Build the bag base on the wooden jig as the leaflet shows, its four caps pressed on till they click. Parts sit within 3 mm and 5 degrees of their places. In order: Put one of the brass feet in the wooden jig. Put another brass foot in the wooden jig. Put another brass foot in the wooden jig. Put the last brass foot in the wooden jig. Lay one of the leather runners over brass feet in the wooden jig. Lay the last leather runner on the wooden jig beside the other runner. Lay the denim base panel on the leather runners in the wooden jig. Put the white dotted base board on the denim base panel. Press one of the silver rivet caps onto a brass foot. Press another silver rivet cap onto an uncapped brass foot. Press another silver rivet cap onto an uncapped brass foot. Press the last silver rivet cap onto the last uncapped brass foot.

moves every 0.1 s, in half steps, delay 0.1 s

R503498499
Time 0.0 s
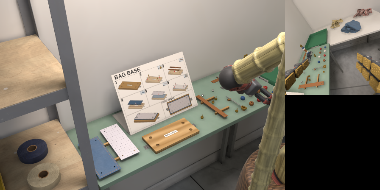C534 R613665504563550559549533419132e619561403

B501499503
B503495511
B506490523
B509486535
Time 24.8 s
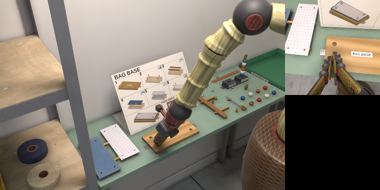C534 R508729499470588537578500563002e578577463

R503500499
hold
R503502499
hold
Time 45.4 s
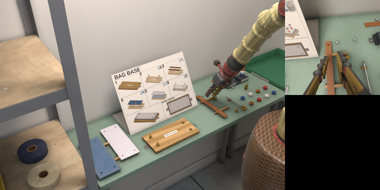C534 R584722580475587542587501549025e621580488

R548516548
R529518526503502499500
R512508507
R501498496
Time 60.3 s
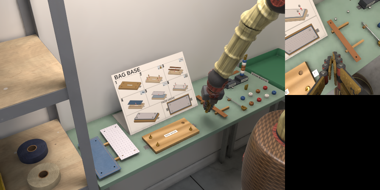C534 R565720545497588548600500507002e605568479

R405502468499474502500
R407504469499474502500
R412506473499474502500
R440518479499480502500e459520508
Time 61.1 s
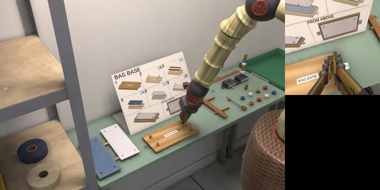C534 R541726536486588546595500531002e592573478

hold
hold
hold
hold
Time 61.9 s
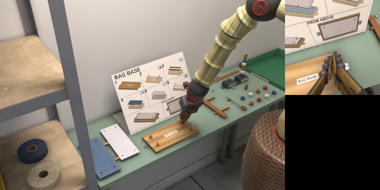C534 R541726537485588546595500531002e592573479

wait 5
R504496500
hold
hold
R503498499
hold
hold
R502502501
R504506501
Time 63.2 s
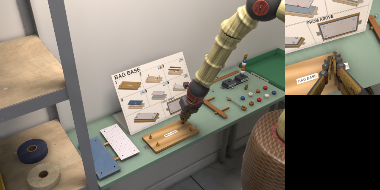C534 R541726537485588546595500531002e592573479

R504510500
R503508499
R503508499
R502506501
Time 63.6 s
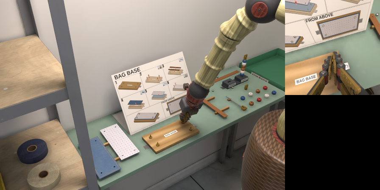C534 R541729537485588546595500531002e592575479

R504508501
hold
R504502500
hold
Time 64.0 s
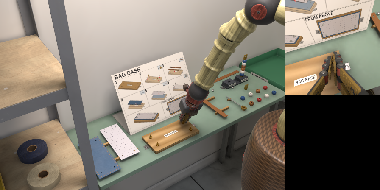C534 R541730537485588546595500531002e592576479

hold
R502498501
hold
hold
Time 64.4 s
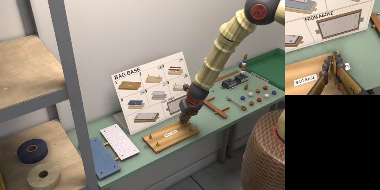C534 R541730537485588546595500531002e592576479

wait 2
R504498500500500500510
R504498500500500500509
hold
R502498501
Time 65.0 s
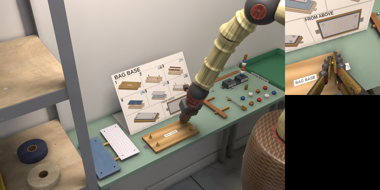C534 R541730537486588546595500531010e592576479

hold
R502496501
R504486500499504502500
R508468501497508501500
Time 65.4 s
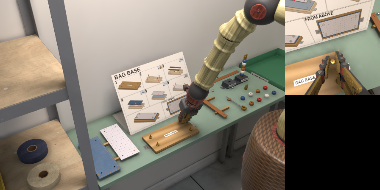C534 R541729537486588546596500530015e592576479

R512462507496518499500
R518472513494528498500
R520486516494536498503
R522492515494538500500
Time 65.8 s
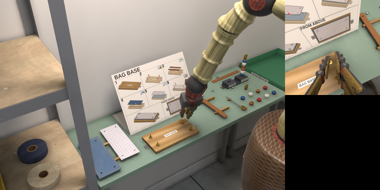C534 R544723539494589544599500512015e588569482

R522494515494538500504
R523494513494538500500
R522494515494538500505
R522494515493536502500
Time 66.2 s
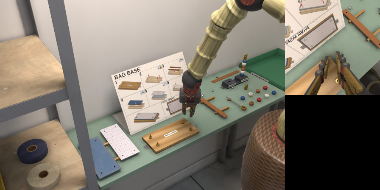C534 R548723542506592540599500484020e584567487

R522494515493536502500
R520494514495538502500
R520494514495538502500
R520494516495536502500
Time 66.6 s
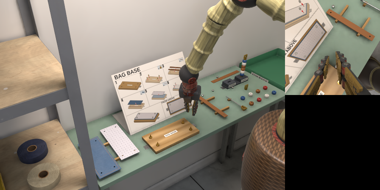C534 R552722545514593533591501458020e582566492

R521494517495536502503
R522494515495538502500
R521496512494538504505
R520496514494538504500
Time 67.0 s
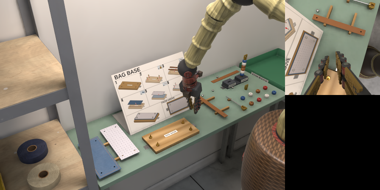C534 R556722549520595524576500435021e583566497

R520496514496536505500
R520494514497536503500
R520494514496536505500
R518496513496538505500
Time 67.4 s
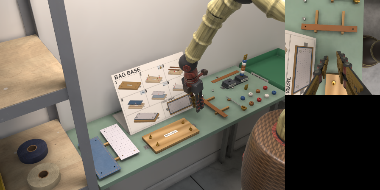C534 R560721552522596515555500417025e585566502

R520498514498538506503
R518496513498538506500
R520496514498536506504
R518496513498536506500
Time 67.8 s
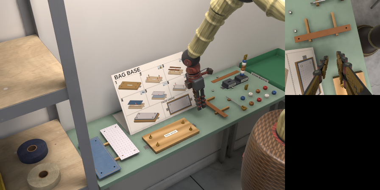C534 R564721555521598507530500405025e588567506

R518498513500536506505
R518498513500538506500
R519498512500538506500
R518496513500536506500
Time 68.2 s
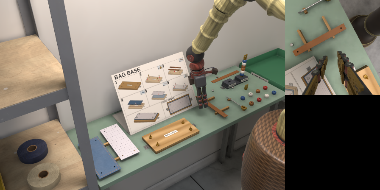C534 R568721558517598500503500400030e591567510

R518498513500536506500
R518498513500538504500
R518498513502538505503
R518498513502536505500
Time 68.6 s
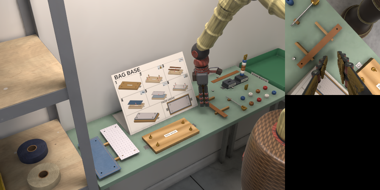C534 R571722562513599497476500403030e595567513

R519498512502536505504
R518498513504538506500
R518498513504538506500
R519498512504536506500
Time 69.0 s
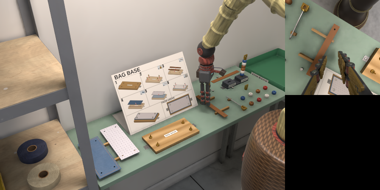C534 R575722565507600496450500413034e599567515

R518498513504536506503
R517498513504538506500
R517500513505538504500
R518500513505536504500
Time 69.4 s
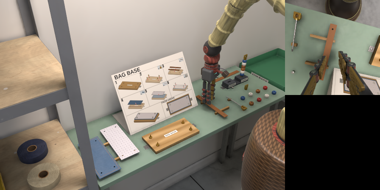C534 R578722568503600497431500428037e603567516

R517504511503534503500
R515512510504530501500
R510514506504522501500
hold
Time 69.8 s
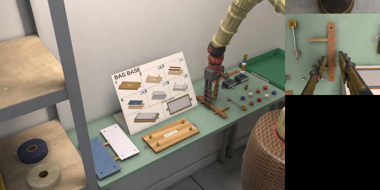C534 R582725571500600499415500447037e605569518

R503498499
hold
hold
hold
hold
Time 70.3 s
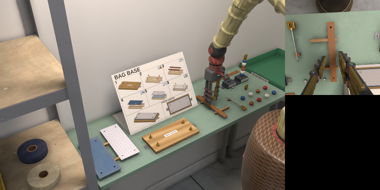C534 R582725571500600500415500448037e605569518

R498496495
hold
hold
hold
R503514499
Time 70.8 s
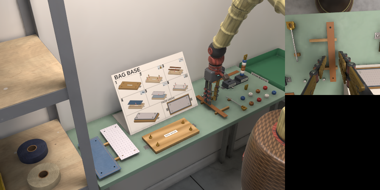C534 R582725571500600500415500448037e605568518

R504532500
R503540499
R500534500
R501518498
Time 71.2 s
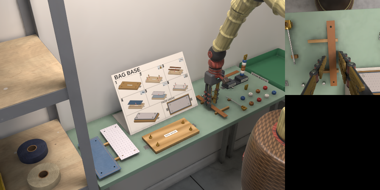C534 R582732571500600499415499448037e604574522

R501504496
hold
R501496496500500500481
hold
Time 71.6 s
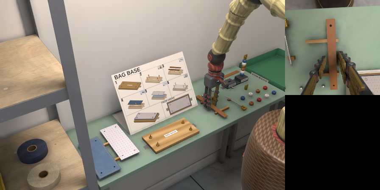C534 R582734571500600500415500448037e604575522

hold
hold
hold
hold
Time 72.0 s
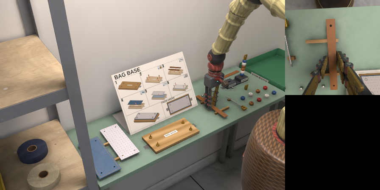C534 R582734571500600499415500448024e604575523

hold
hold
R501496498502500501493
R501496498502500501504
